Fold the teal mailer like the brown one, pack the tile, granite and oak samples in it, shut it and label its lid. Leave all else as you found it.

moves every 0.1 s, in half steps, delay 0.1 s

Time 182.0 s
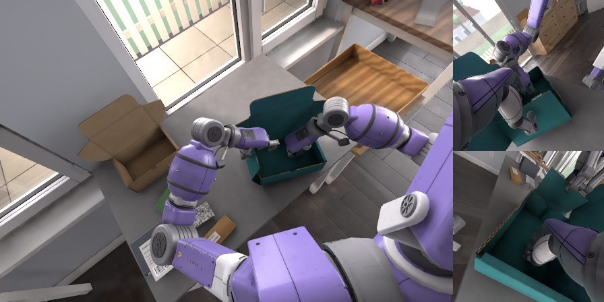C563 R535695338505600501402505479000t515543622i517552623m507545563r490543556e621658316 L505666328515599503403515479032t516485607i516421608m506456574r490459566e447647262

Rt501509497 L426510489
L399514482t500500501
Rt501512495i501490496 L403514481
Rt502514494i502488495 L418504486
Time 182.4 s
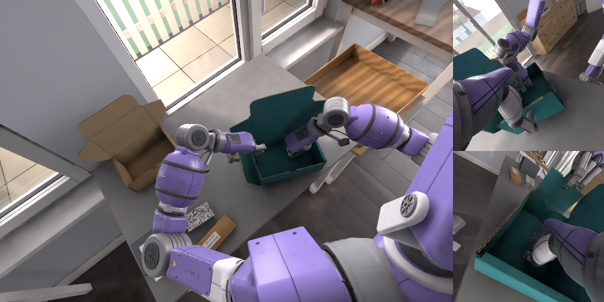C563 R535695338505600501402505479000t515543622i517553622m507545563r490543556e621658316 L488669325515599503404515479032t516486608i516421608m506456574r490459566e442643253

L428486488
Rt502515494 L444458490
Ri502487495 L461444495
L480462498
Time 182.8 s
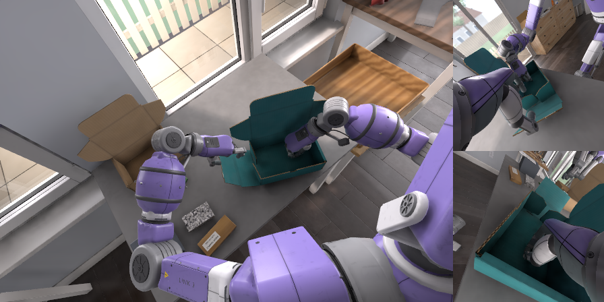C563 R535695338505600501402505479000t516543622i518553623m507545563r490543556e621658316 L477663323515599504403516479032t516485608i516421608m506456574r490459566e439640250

Rt501514494i500488495 L494488501
Rt501513495i499490496
Rt502512495i500491496
Rt502511496i501492497
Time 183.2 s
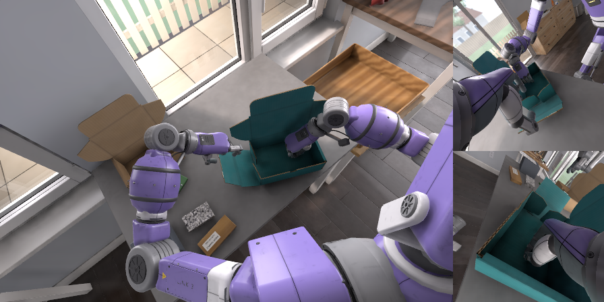C563 R535695338505600501402505479000t514543622i517552622m507545563r490543556e621658316 L476660322515599503403515479032t516485608i516421608m506456574r490459566e438637250

Ri501493497
L498504504
hold
Rt502512496i501492497
Rt503513495i502490496
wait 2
Rt502513495 Lt500501501i499498503
Lt502506509i499492511
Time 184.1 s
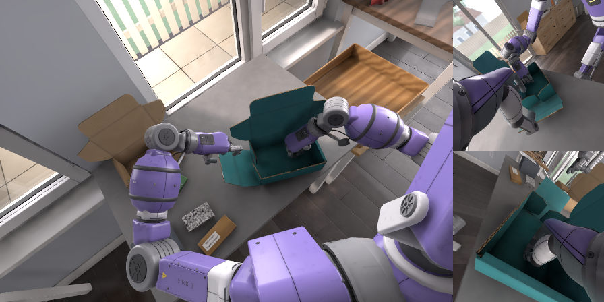C563 R535695338505600501402505479000t515543622i518552623m507545563r490543556e621658316 L476660322515599503403515479032t516486609i515420609m506456574r490459566e438637250

Lt502514514i499482515
Lt499522512i500478510
Lt500519505i501488504
Rt502512495i501491496 Lt499511501i501494500
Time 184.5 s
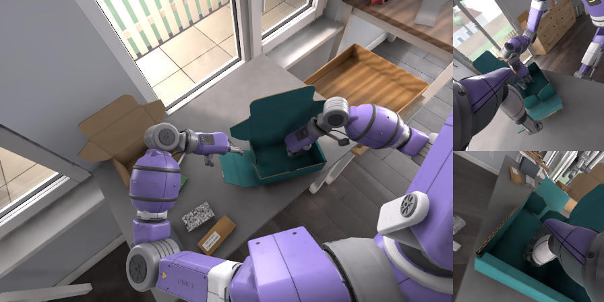C563 R535695338505600501402505479000t515543622i518552623m507545563r490543556e621658316 L476660322515599503403515479063t516505623i514398624m506456574r490459566e438637250

Lt499505500
Rt502511495i502492497
Rt502512494i502491496 Lt499495501i500501500
R504522500t502515494i502488495 L480512500500500498500t500489502i500506502
